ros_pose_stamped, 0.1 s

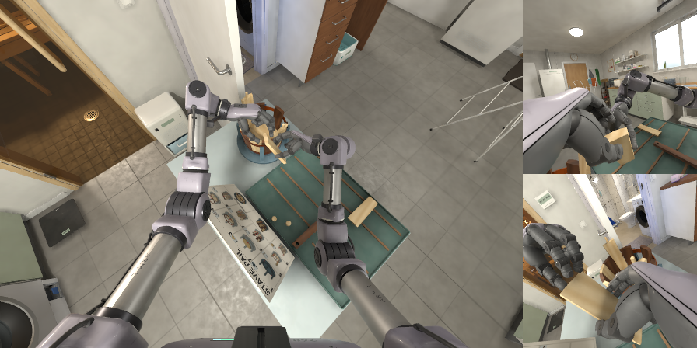R 552 -56 243, -26 84 -48, 96 16 -23, 43, tips 15 17 124, 23 76 125, 5 76 125, -12 43 56, -28 40 51. L 563 -8 317, -41 -54 -74, -28 84 -46, 37, tips 15 -21 124, 23 -72 126, 5 -73 125, -11 -40 66, -27 -38 59. Base. Head 0 69. Camera 216 0 856, 36 0 -93, 0 -100 0
right_pose: {position: {x: 0.5519, y: -0.0562, z: 0.2428}, orientation: {x: -0.599, y: -0.615, z: -0.246, w: 0.449}}
right_gripper: {position: 0.0433}
right_thumb: {thumb_x: 0.0151, thumb_y: 0.0173, thumb_z: 0.1244}
right_index: {index_x: 0.0231, index_y: 0.0758, index_z: 0.1253}
right_middle: {middle_x: 0.0050, middle_y: 0.0756, middle_z: 0.1254}
right_ring: {ring_x: -0.0118, ring_y: 0.0430, ring_z: 0.0558}
right_little: {little_x: -0.0278, little_y: 0.0404, little_z: 0.0505}
left_pose: {position: {x: 0.5627, y: -0.0078, z: 0.3175}, orientation: {x: 0.079, y: -0.929, z: 0.269, w: 0.241}}
left_gripper: {position: 0.0368}
left_thumb: {thumb_x: 0.0146, thumb_y: -0.0206, thumb_z: 0.1243}
left_index: {index_x: 0.0227, index_y: -0.0717, index_z: 0.1257}
left_middle: {middle_x: 0.0050, middle_y: -0.0732, middle_z: 0.1250}
left_ring: {ring_x: -0.0113, ring_y: -0.0403, ring_z: 0.0662}
left_little: {little_x: -0.0270, little_y: -0.0376, little_z: 0.0592}
base: {forward: 0.0000, left: 0.0000, turn_left: 0.000}
head: {pan: 0.001, tilt: 1.200}

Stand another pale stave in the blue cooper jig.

right_pose: {position: {x: 0.5521, y: -0.0562, z: 0.2430}, orientation: {x: -0.599, y: -0.616, z: -0.246, w: 0.449}}
right_gripper: {position: 0.0281}
right_thumb: {thumb_x: 0.0164, thumb_y: 0.0313, thumb_z: 0.1224}
right_index: {index_x: 0.0221, index_y: 0.0688, index_z: 0.1243}
right_middle: {middle_x: 0.0050, middle_y: 0.0696, middle_z: 0.1242}
right_ring: {ring_x: -0.0117, ring_y: 0.0431, ring_z: 0.0558}
right_little: {little_x: -0.0276, little_y: 0.0405, little_z: 0.0504}
left_pose: {position: {x: 0.5611, y: -0.0138, z: 0.3083}, orientation: {x: 0.083, y: -0.931, z: 0.262, w: 0.242}}
left_gripper: {position: 0.0181}
left_thumb: {thumb_x: 0.0146, thumb_y: -0.0312, thumb_z: 0.1243}
left_index: {index_x: 0.0217, index_y: -0.0613, index_z: 0.1251}
left_middle: {middle_x: 0.0050, middle_y: -0.0622, middle_z: 0.1250}
left_ring: {ring_x: -0.0115, ring_y: -0.0402, ring_z: 0.0655}
left_little: {little_x: -0.0274, little_y: -0.0379, little_z: 0.0595}
base: {forward: -0.0001, left: -0.0001, turn_left: 0.000}
